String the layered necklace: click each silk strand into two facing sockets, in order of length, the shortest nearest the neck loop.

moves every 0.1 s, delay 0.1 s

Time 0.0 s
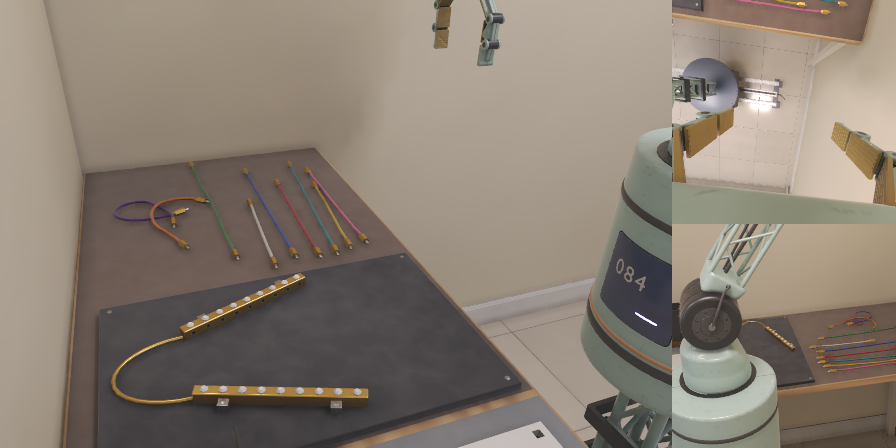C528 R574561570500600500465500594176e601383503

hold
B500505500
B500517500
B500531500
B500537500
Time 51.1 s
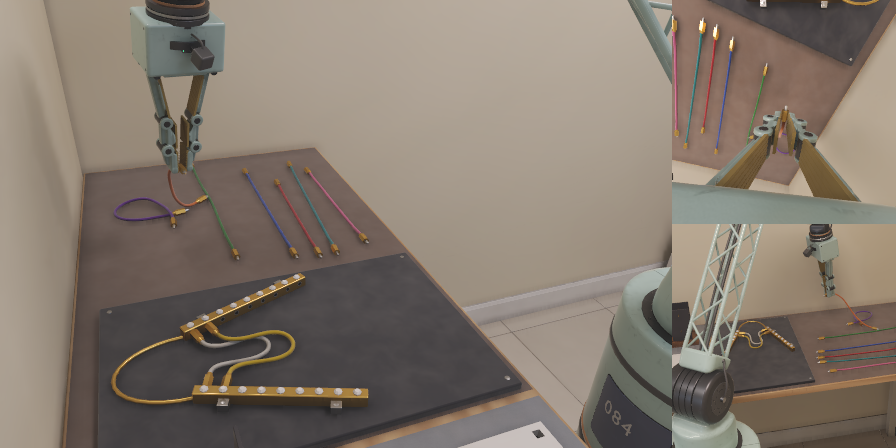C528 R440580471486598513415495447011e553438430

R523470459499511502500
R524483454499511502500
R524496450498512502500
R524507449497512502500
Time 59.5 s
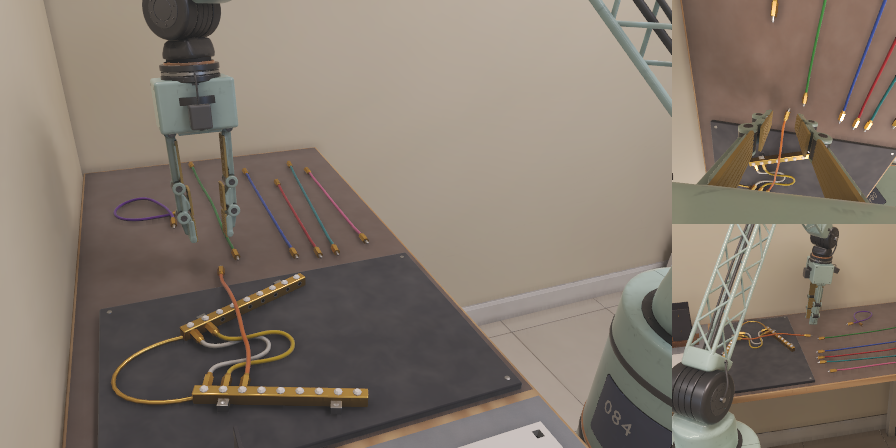C528 R452608457505599485594500535046e536453440

R500500501
R501500500
hold
R500502499500500500479
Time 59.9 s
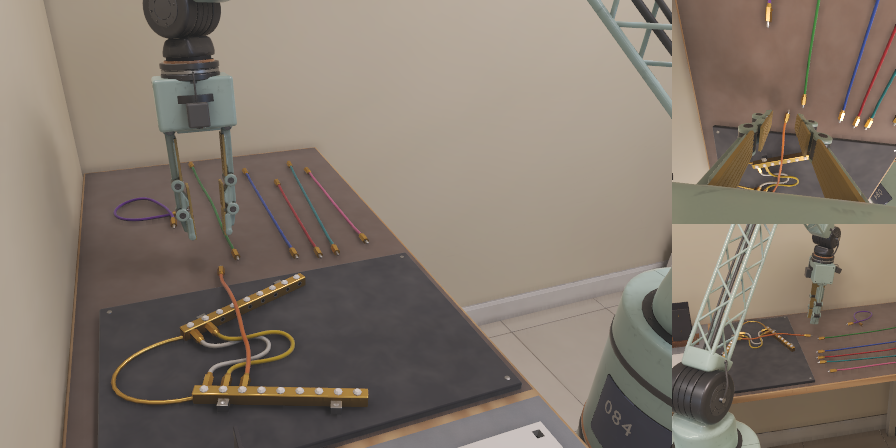C528 R451608458505599485594500533046e536453440

R502507497498502500500
R505514493496504499500
R509524489493507499500
R511529487492508498500
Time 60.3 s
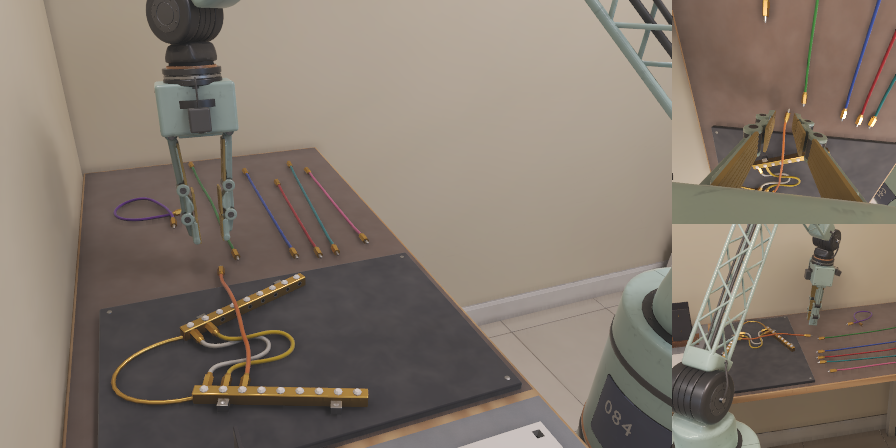C528 R453612456506598482596500529025e535455442

R510526489493506499500
R506520491495504499500
R503515494
R501514496
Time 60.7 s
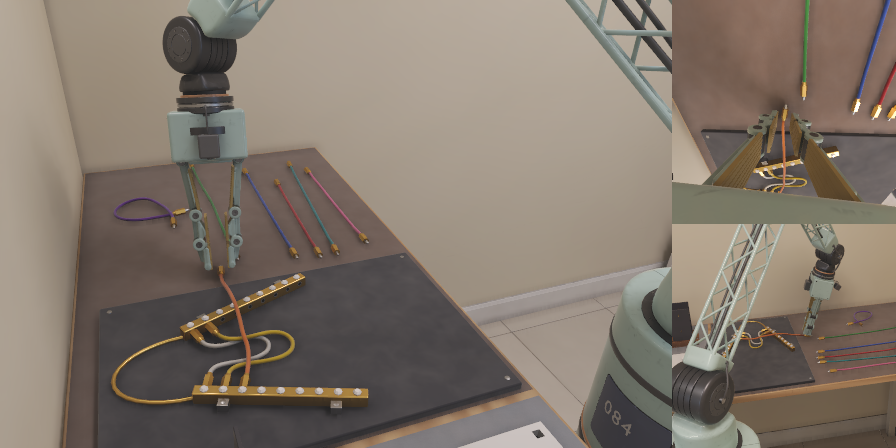C528 R456622452506596473598500521025e531459445

R501508497
hold
R500500500
hold
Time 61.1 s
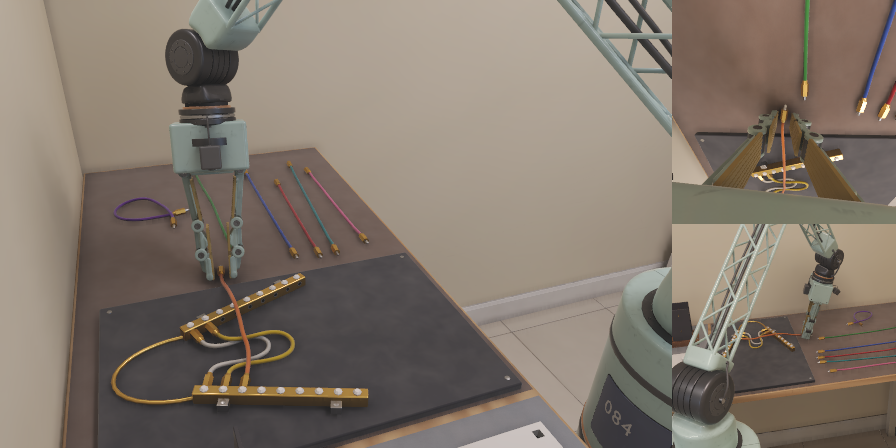C528 R457625451506596473598500521025e530460445

R500500500500500500475
hold
hold
hold
hold
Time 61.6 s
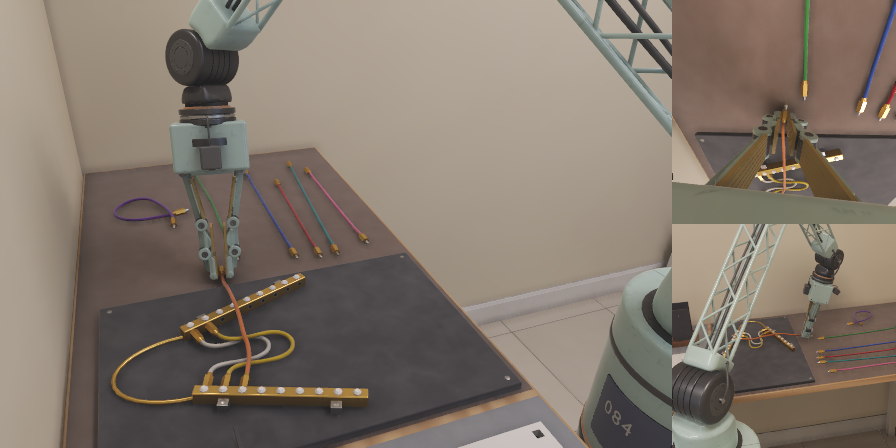C528 R457625451506596473598500521012e530460445

hold
R500499500
R501493500500497501500
R503486499501495502500
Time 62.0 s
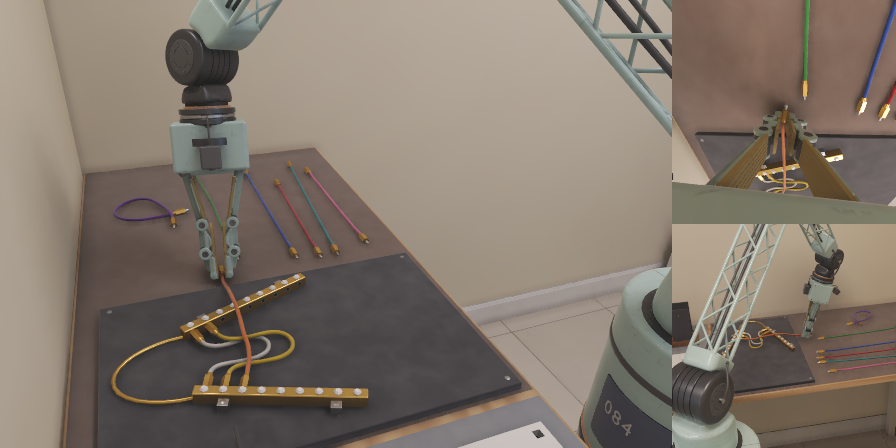C528 R457624451506596473597501523011e531460445

R507481497501494502500
R510481496501493502500
R514485495501489502500
R517488493501485502500
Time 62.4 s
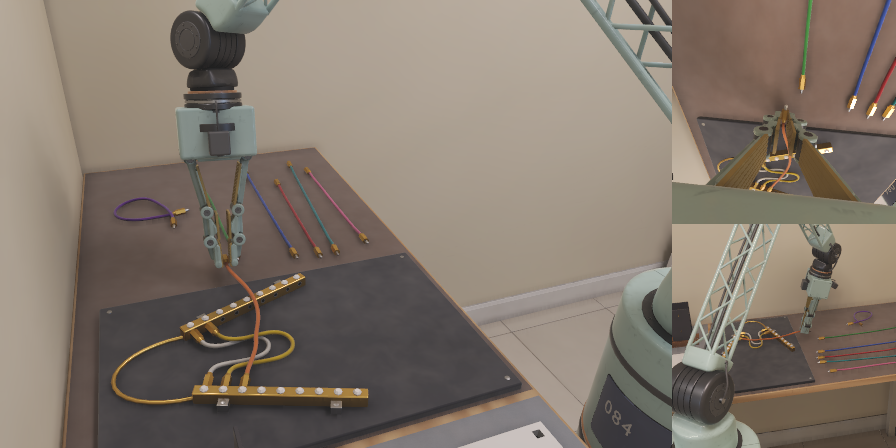C528 R461617449504597475594504533011e537453442

R526486489501480503500
R536482485502477504500
R545477483502474504500
R548476482503473504500
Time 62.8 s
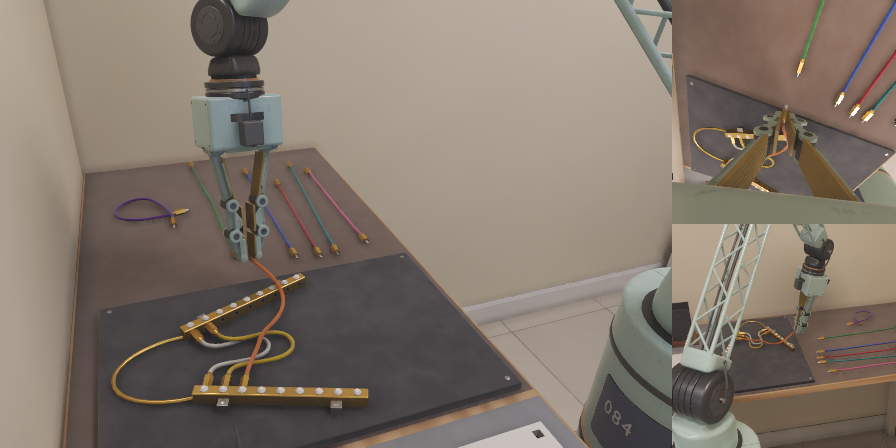C528 R474610444504598479579509561011e548443436

R549476480502471504500
R547477479502470504500
R536482479502470504500
R523488479502474503500
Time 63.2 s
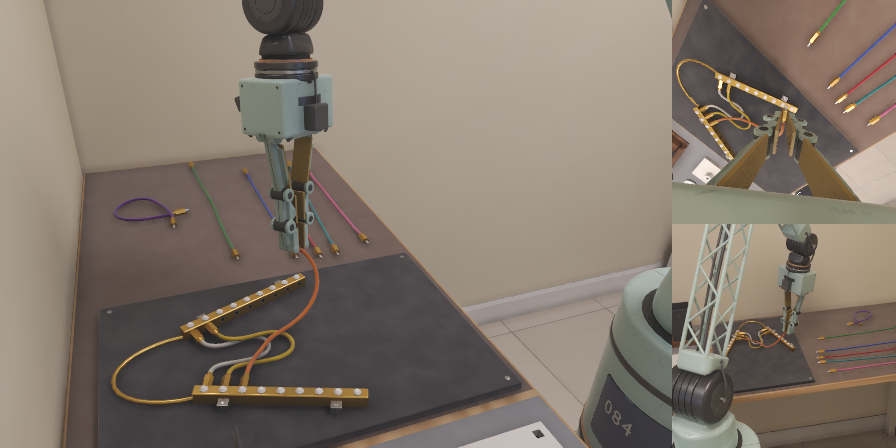C528 R493601436503599485546512588011e566430427

R510496477500486501500
R498502475498500500500
R482511471495511500500
R469518467494517500500
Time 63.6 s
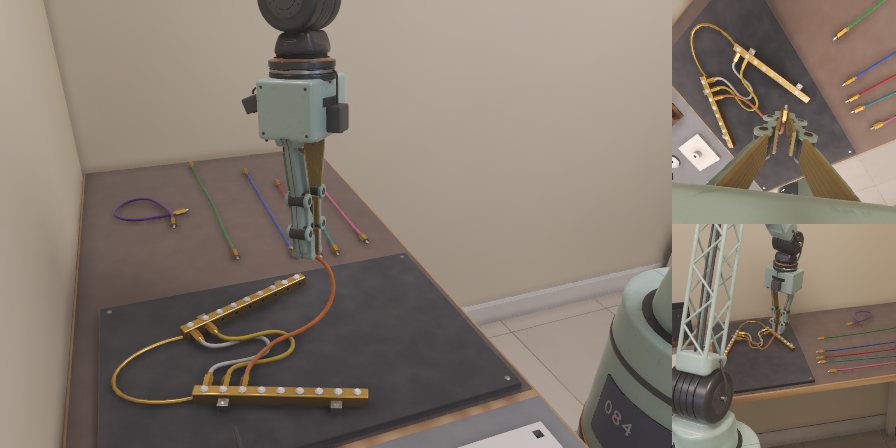C528 R493601426502599485541513590011e567429422

R460522467494518501500
R459522469494517502500
R465520475495515503500
R473517482495514503500
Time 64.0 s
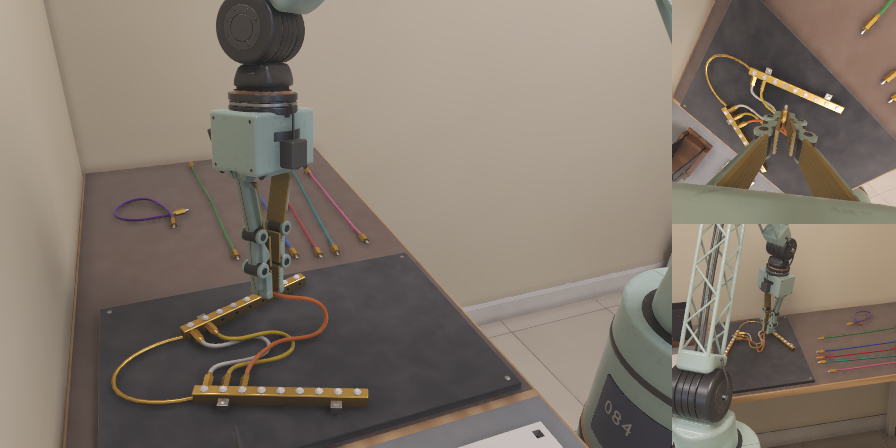C528 R478610413499598479561517578011e553437419

R480517488495513502500
R485520493496511502500
R490518497497508501500
R495511500498506501500
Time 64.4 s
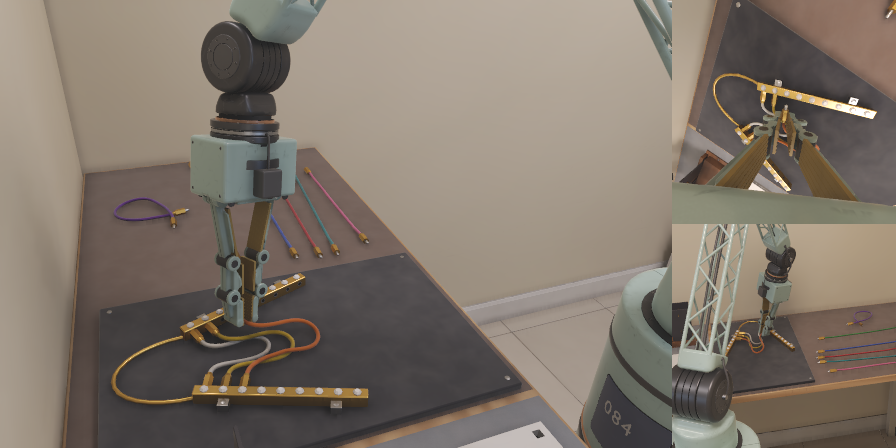C528 R472618410495597475571521567011e546442420

hold
hold
hold
R499504500500501500500
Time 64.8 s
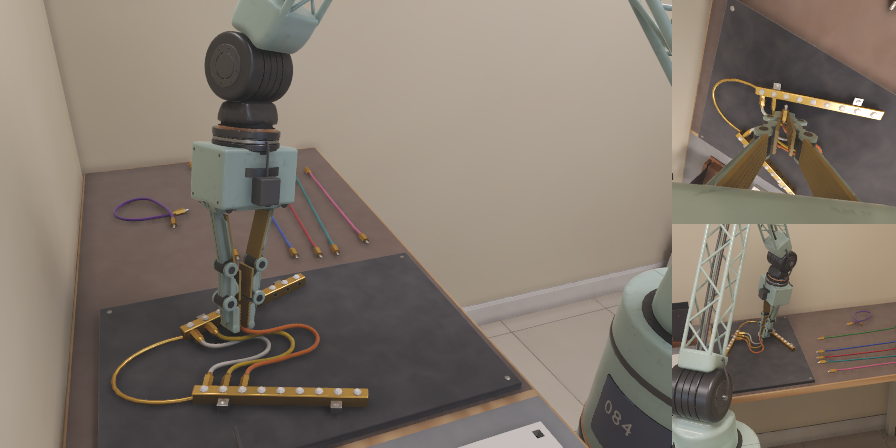C528 R471619410493596474573523565011e545442421

R498507500499501500500
R498508501
R498505502
R497503503500500500500
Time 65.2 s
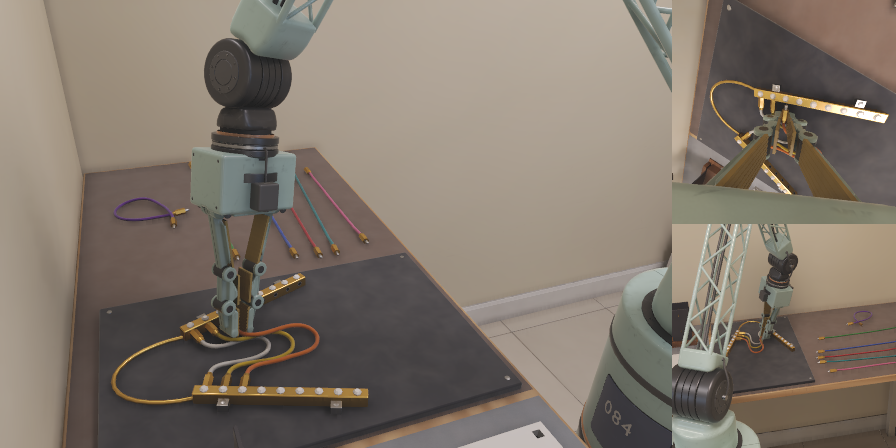C528 R470621410493596473574523564011e543444422

R496501504
R495500506
R494500507
R492500509
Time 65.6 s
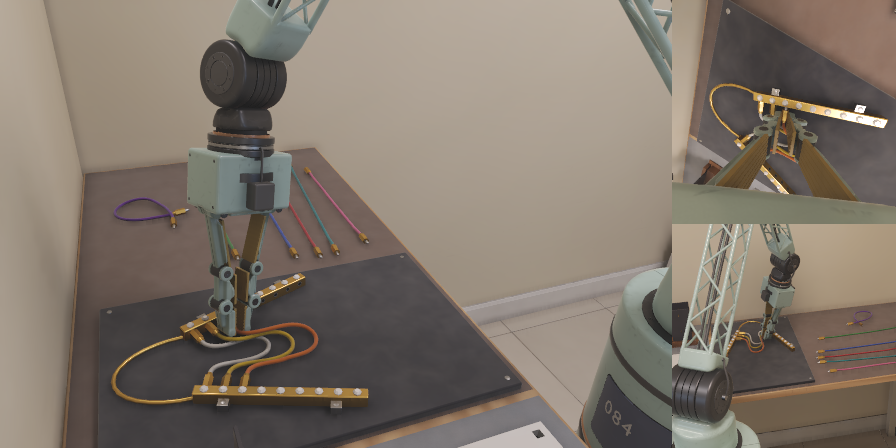C528 R469622411494596472573523564011e542445423

R492500510
hold
hold
R499500502
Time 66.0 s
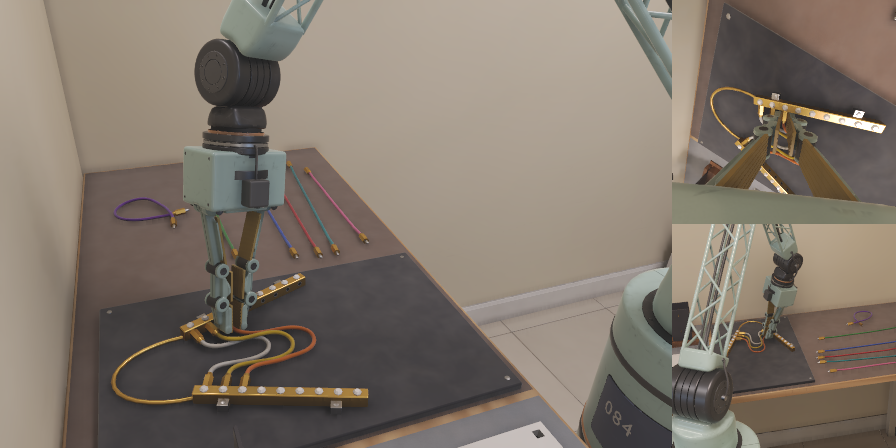C528 R468622412495596471573523564011e541446424

R501500499
R502500499
hold
hold
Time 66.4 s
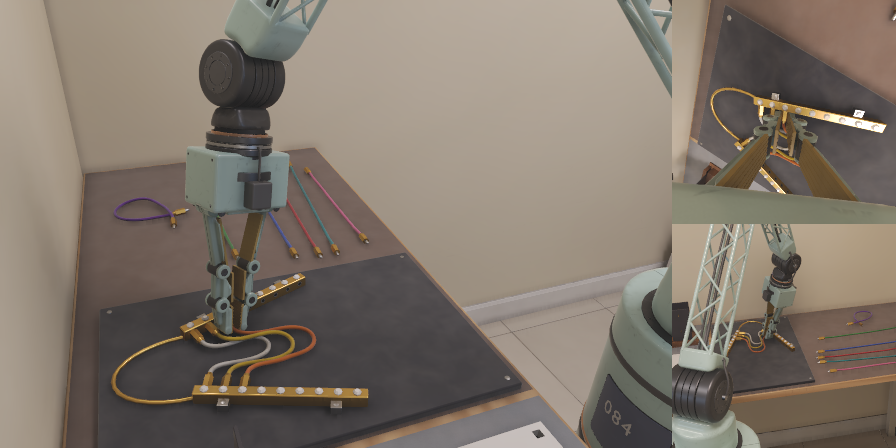C528 R468622412493596473573523564011e542445423

R499500503
R498500505
R499500503
R500500501501501500510
R500500500501501500505
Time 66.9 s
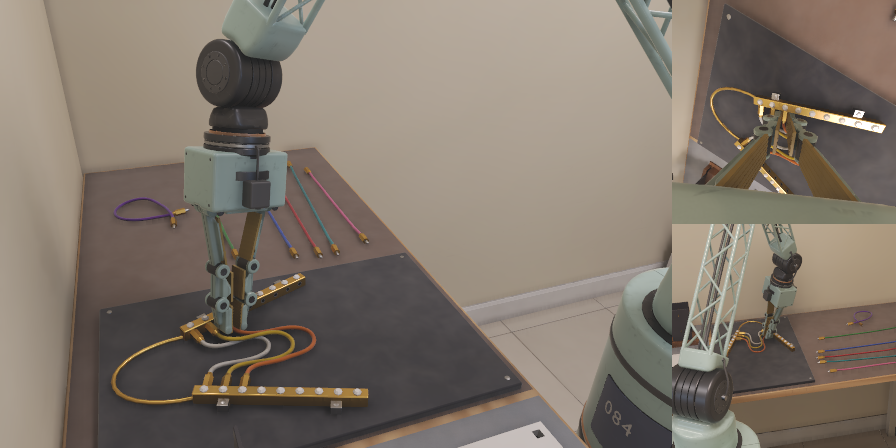C528 R468622412494596472573523564011e541445423

hold
hold
R500499500
R501493502501501500500
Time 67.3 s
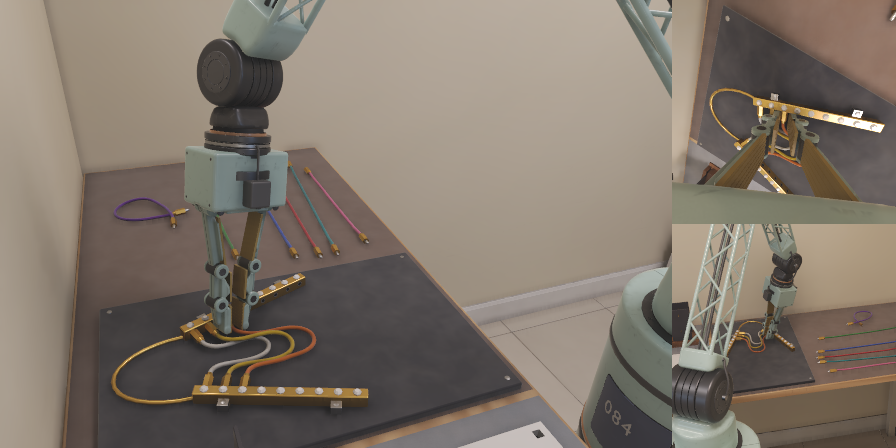C528 R468622413494596473574523564016e542445423

R501485505501501500530
R504474511502502500500
R507469517503503499500
R509475518503504499500
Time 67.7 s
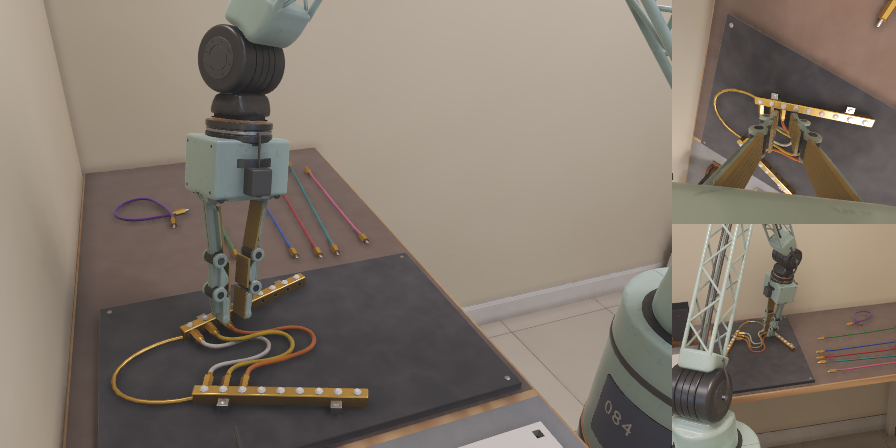C528 R469614416493597475575521562036e549440423

R509487519503505498500
R514496526505506497500
R521497536507508497500
R525499544508510498500
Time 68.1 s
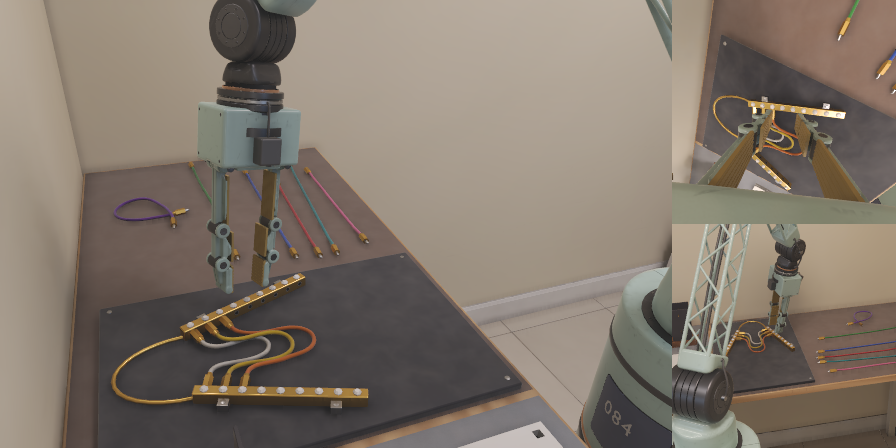C528 R474609425494598481580517557046e555436425

R528500549508510498500
R529500551509510497500
R529500551510511497500
R528500550510511497500
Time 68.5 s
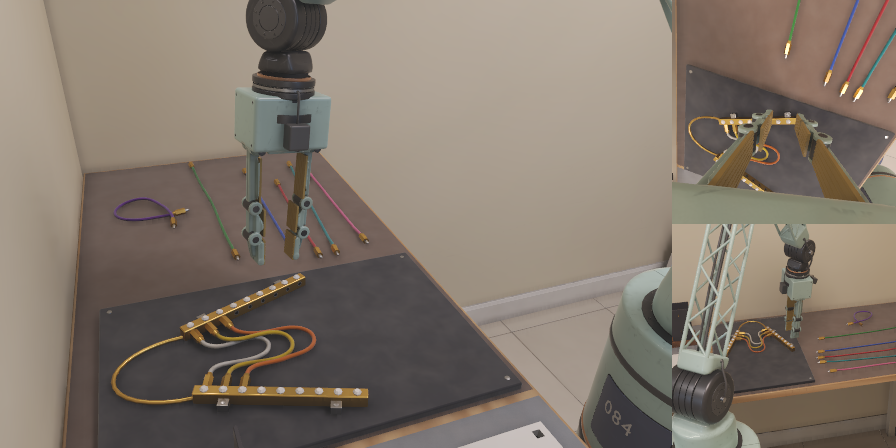C528 R484608445493599491588510546046e562433431

R529500549510510496500
R526500545509509496500
R522500538508508497500
R515500525506505498500
